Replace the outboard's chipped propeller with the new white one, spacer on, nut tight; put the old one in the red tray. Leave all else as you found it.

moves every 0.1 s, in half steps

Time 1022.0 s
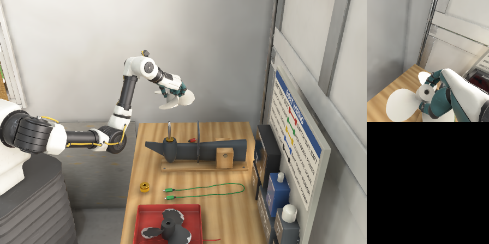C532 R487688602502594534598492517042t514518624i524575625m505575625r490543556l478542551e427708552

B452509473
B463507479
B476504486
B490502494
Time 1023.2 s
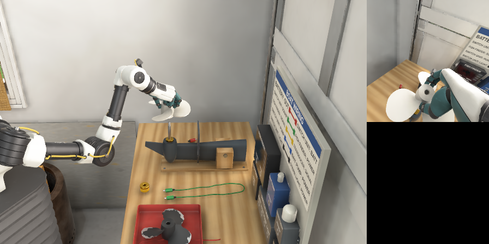C532 R482689584504594534599492512042t514518624i524575625m505575625r490543556l478542551e419708533

hold
hold
R496512500
R496528500
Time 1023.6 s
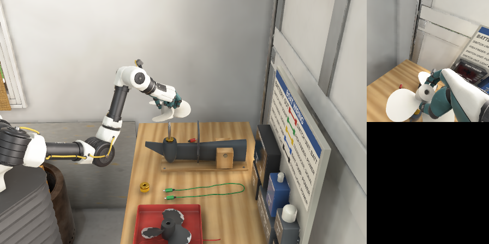C532 R482690584504594534599492512042t514518624i524575625m505575625r490543556l478542551e419709533

R498526500
R498508500
hold
hold
hold
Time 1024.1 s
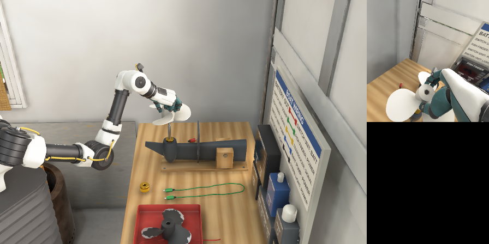C532 R483694585504594534599492512042t514518624i524575625m505575625r490543556l478542551e418712531

R498494498
R500498496
R502502496498500498500
R500504496
R498504498
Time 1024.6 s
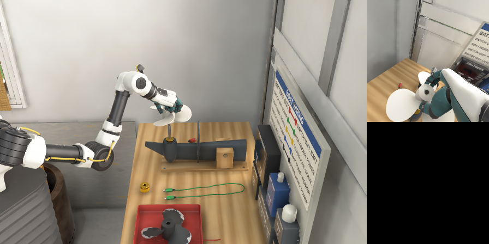C532 R483695584504594533599491512042t514518624i524575625m505575625r490543556l478542551e418712531

R496504498
R496504498
R496506498
R496504500
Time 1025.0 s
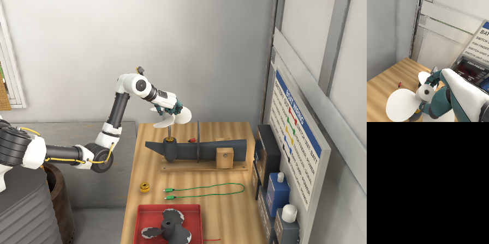C532 R483697584504594533599491512042t514518624i524575625m505575625r490543556l478542551e417714530

hold
hold
hold
R496512498
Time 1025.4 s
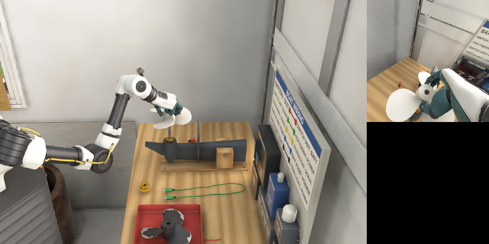C532 R483698584505594533599491512042t514518624i524575625m505575625r490543556l478542551e417714530

R496530498
R498548498
R498552498
R496556498
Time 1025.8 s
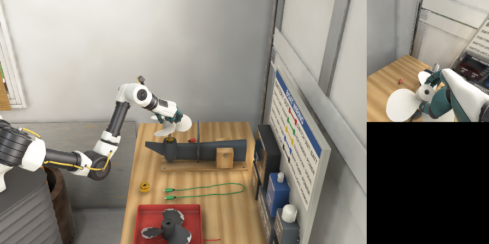C532 R484708584505594533599491512042t514518624i524575625m505575625r490543556l478542551e415719526

R496552500
R496544500
R496534500
R494516498
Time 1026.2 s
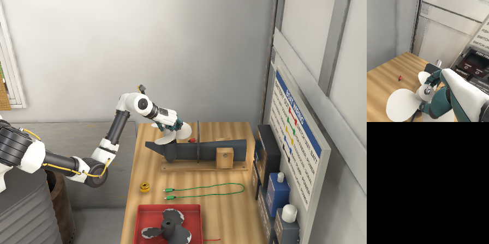C532 R484716584505594533599491512042t514518624i524575625m505576625r490543556l478542551e413725522

hold
Ri497474492
R496494500m501474489
hold
hold
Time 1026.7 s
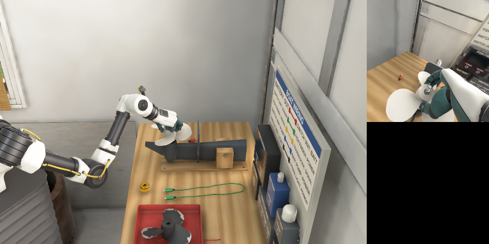C532 R484718584504594533599491512042t514518624i524575625m506576625r490543556l478542551e412725521

R496494500t503526494i498487497m500486496
Rt500501500i499500500m499500500
Rt500498500i500502500m499502500
Rt500496500i500504500m499504500
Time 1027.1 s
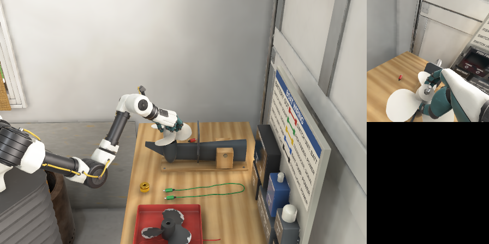C532 R483717584505594533599491512047t514516624i524578625m506578626r490543556l478542551e412725522

Rt501489499i500510500m500509500r500499502l500499501
Rt501489500i499513500m500512500r500496503l501498505
Rt501494500i499506500m501506500r500499505l500499503
R496492500t501500500i499499500m501500500r500499503l501498503
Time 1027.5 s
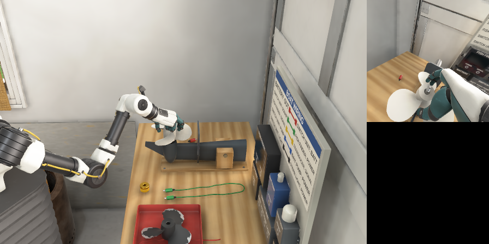C532 R483717584504594533599491512067t515506624i524588625m506588626r490541560l478540555e412725522

R496468498i500496500r500500502l501498503
R496440498m500498500r500501504
R496418498t500501500r500501504l500500502
R492418492t500502501r500500504l500501503
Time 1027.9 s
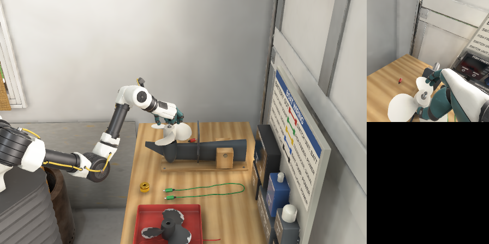C532 R483706584505594533599491512063t515508624i524585626m506586626r490541564l479539558e414721525

R476438464496496494500t500507500i500497500m500497499r500499502l500501501
R458464430492492488500t500504500m500496500l500500501
R444494404490488482500t500510499i500495500m500495499r500500499
R438512396490486482500t500501500i500497500m500497500r500500501
